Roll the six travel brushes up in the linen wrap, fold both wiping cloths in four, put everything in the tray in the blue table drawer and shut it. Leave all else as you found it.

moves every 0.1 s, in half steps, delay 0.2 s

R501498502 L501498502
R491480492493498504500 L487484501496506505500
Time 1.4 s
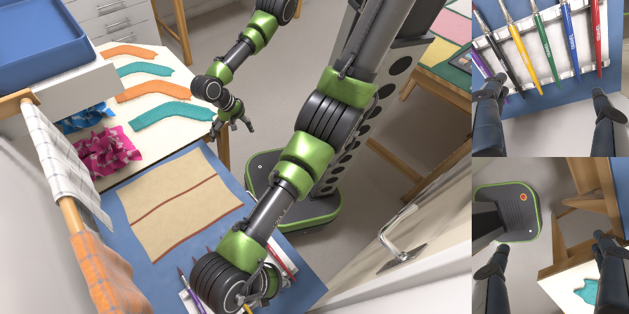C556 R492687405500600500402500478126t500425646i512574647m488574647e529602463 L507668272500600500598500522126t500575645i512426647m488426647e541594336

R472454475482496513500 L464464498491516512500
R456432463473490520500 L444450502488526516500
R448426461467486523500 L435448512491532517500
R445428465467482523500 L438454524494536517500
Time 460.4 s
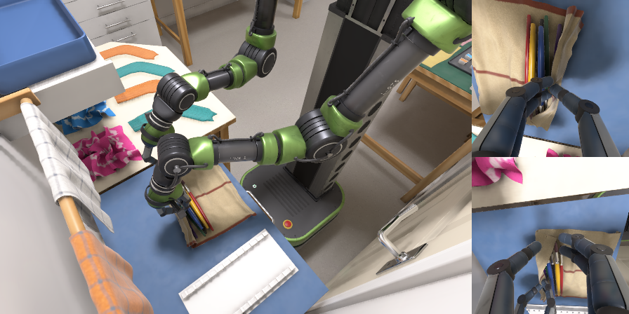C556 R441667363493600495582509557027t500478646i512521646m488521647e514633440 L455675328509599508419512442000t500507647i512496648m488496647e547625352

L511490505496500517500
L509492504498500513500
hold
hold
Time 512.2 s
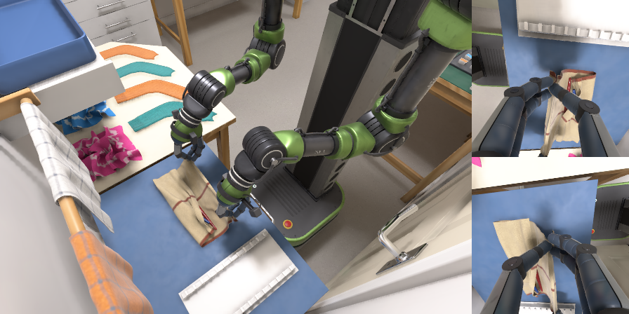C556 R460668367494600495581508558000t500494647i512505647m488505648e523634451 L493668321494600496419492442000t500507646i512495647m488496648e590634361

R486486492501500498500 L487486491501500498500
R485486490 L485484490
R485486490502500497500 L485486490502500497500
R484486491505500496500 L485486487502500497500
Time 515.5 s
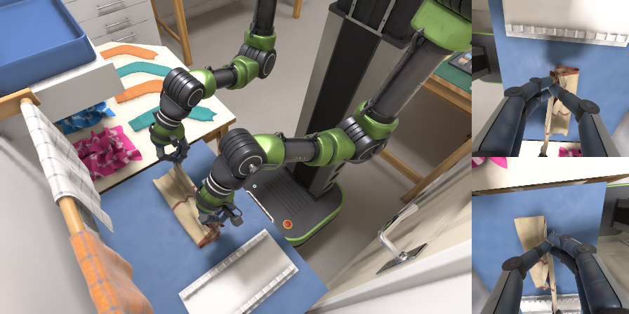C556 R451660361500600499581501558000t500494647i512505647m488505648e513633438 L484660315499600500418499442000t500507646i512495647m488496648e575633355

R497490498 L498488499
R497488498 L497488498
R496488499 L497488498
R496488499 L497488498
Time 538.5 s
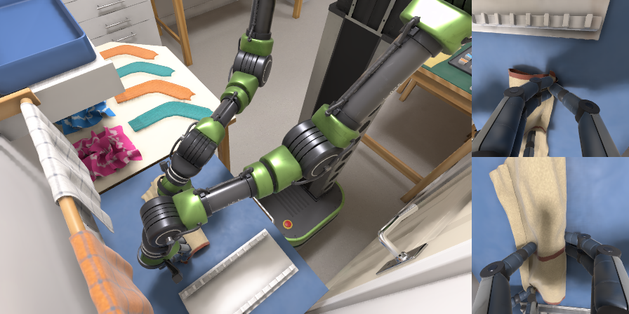C556 R453681331490599493581513558044t500470645i512530646m488530646e510629423 L458681296521597515421525444000t500507646i512495647m488496648e538617336

Ri500498500
hold
Rt500503500
hold
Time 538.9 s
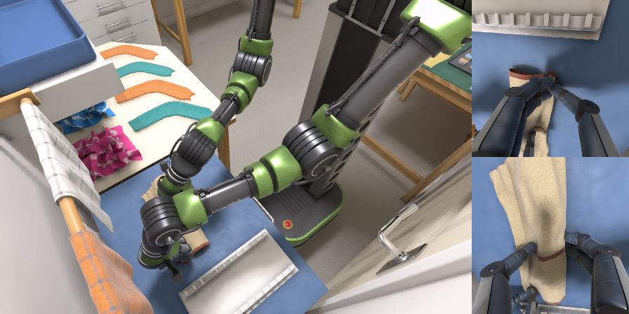C556 R453681331490599493581513558043t500470645i512530646m488530646e510629423 L458681296521597515421525444000t500507646i512495647m488496648e538617336

hold
hold
hold
hold
hold
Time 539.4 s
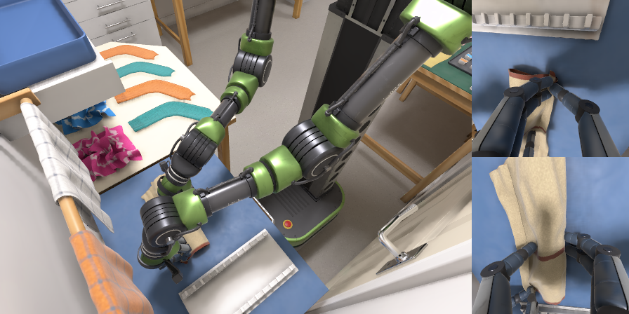C556 R453681331490599493581513558043t500470645i512530646m488530646e510629423 L458681296521597515421525444000t500507646i512495647m488496648e538617336

hold
hold
hold
hold
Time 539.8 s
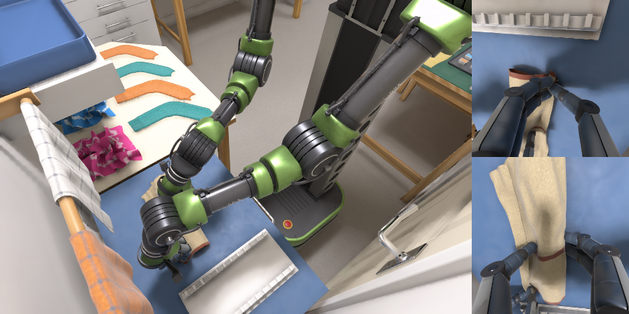C556 R453681331489599493581513558043t500470645i512530646m488530646e510629423 L458681296521597515421525444000t500507646i512495647m488496648e538617336

hold
hold
R500502503501500498500
R500502503502500497500
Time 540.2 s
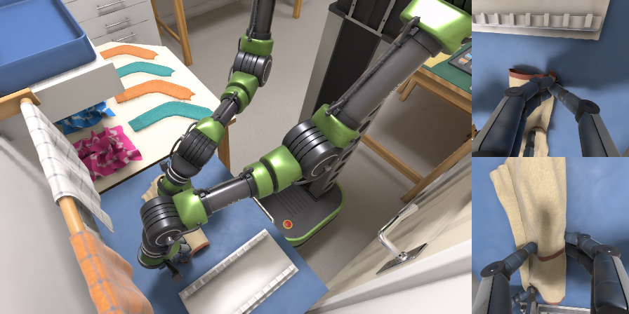C556 R453681331489599493581513558043t500470645i512530646m488530646e510629423 L458681296521597515421525444000t500507646i512495647m488496648e538617336

R500502503503500495500
R502504501505500493500
R500504500506500492500
R500506500507500490500i500498500
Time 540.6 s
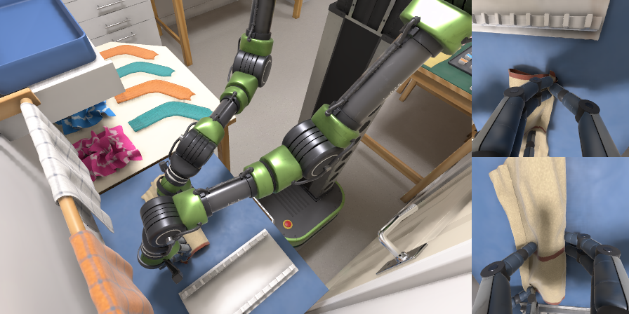C556 R453681331491599494581511558043t500470645i512529646m488530646e509629422 L458681296521597515421525444000t500507646i512495647m488496648e538617336

hold
R500508503505500493500
R502508504
hold
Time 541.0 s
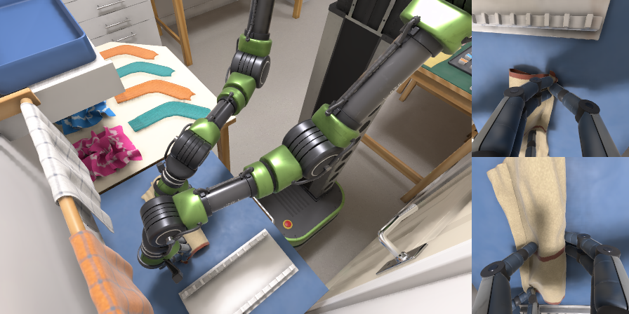C556 R452681331495600497581506558043t500471645i512530647m488530647e508628420 L458681296520597515421525444000t500507646i512495647m488496648e538617336

hold
hold
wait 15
R502504504
R500500503
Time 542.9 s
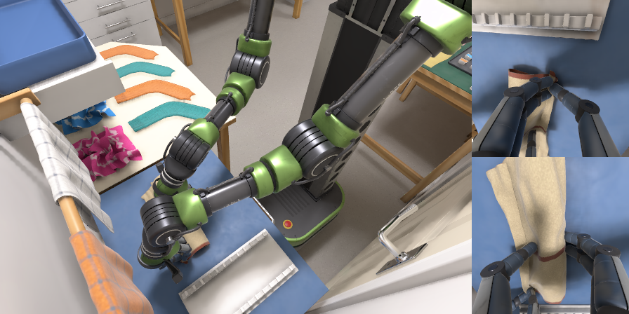C556 R452681331496600497581505558043t500471645i512530647m488530647e507628420 L458681296520597515421525444000t500507646i512495647m488496648e538617336

R500498500
hold
R500498500
hold
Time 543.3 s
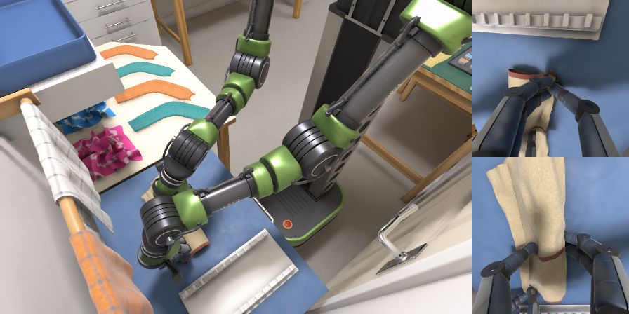C556 R452681331497600498581504558043t500470645i512529647m488530647e507628420 L458681296521597515421525444000t500507646i512495647m488496648e538617336

Rt500503500
Ri500497499m500496499
hold
hold
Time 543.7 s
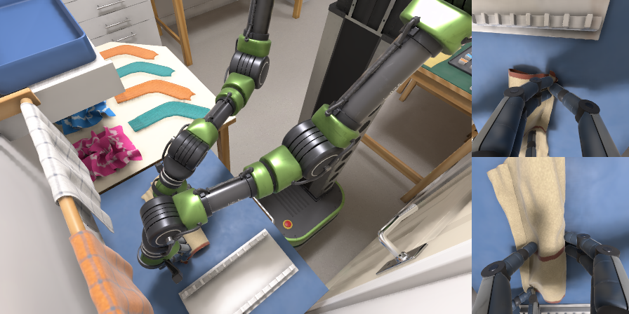C556 R452681330497600498581504558042t500471645i512529647m488530647e507628419 L458681296521597515421525444000t500507646i512495647m488496648e538617336

R499500502501500498500t500501500i500499500m500498500
R497502500502500497500t500497500i500503500m500502500
R497502500502500497500t500494500i500506500m500505500
R498504499503500495500t500493500i500506500m500505500
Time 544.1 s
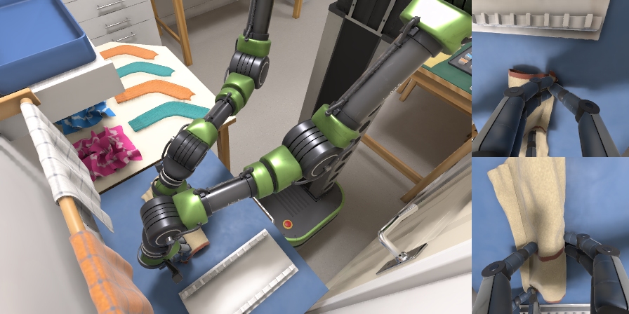C556 R452681330497600498581503558042t500471645i512529646m488530646e507628419 L458681296521597515421525444000t500507646i512495647m488496648e538617336

Rm500504500
R500502500
R502504501m500501500
R502504501
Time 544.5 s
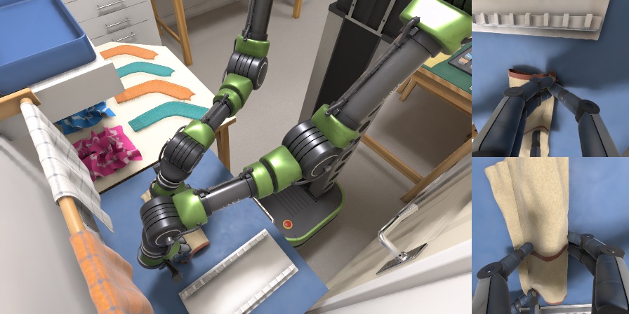C556 R452681330500600500581500558054t500464645i512535646m488535646e506627417 L458681296521597515421525444000t500507646i512495647m488496648e538617336

R502504501
hold
R502502501
hold
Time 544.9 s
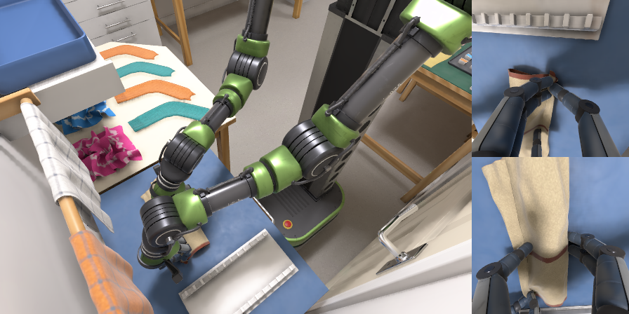C556 R452682330500600500581500558055t500464645i512535646m488535646e506627417 L458681296521597515421525444000t500507646i512495647m488496648e538617336

hold
hold
Rt500506500i500494500m500494500
R499498502t500512500i500488500m500488500
Rt500512500i500488500m500488500
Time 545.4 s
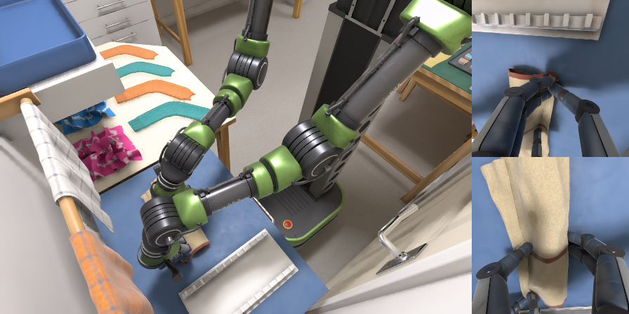C556 R452683330500600500581500558055t500463645i512535646m488535646e506627417 L458681296521597515421525444000t500507646i512495647m488496648e538617336

Rt500500499i500488500m500499500
Rt500505499i500496499m500496499
R502502501t500506498i500496498
Rm500496499
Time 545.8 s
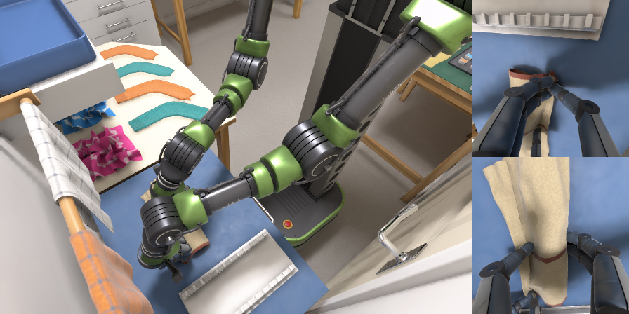C556 R451682330500600500581500558050t500465646i512531648m488532647e506627417 L458681296520597515421525444000t500507646i512495647m488496648e538617336

Rt500507499
hold
hold
R502498501
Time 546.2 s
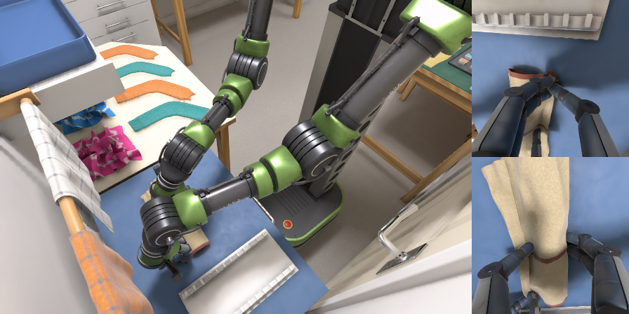C556 R451682330500600500581500558050t500465645i512531647m488532647e506627417 L458681296521597515421525444000t500507646i512495647m488496648e538617336

hold
hold
hold
hold
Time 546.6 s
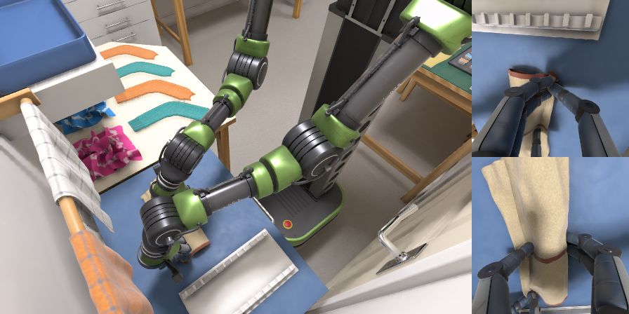C556 R452682330500600500581500558049t500466645i512531647m488532647e506627417 L458681296521597515421525444000t500507646i512495647m488496648e538617336

hold
hold
hold
hold
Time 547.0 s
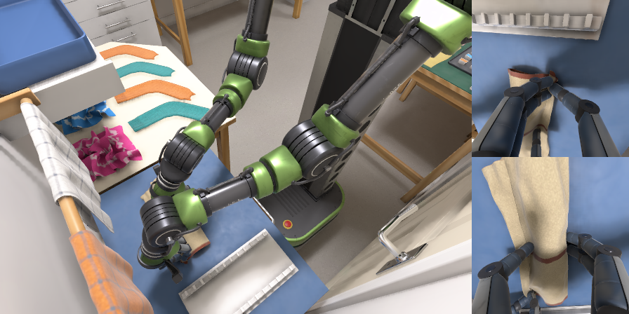C556 R452682330500600500581500558049t500466645i512531647m488532647e506627417 L458681296521597515421525444000t500507646i512495647m488496648e538617336

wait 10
Lt500481490
Lt500488493i500508495m500509494
Lt500502498i500495499m500495498
Lt500513499i500485499m500487499
Lt500516500i500483500m500483500
Lm500485501
Lt500506500i500494500m500492500
Li500498500
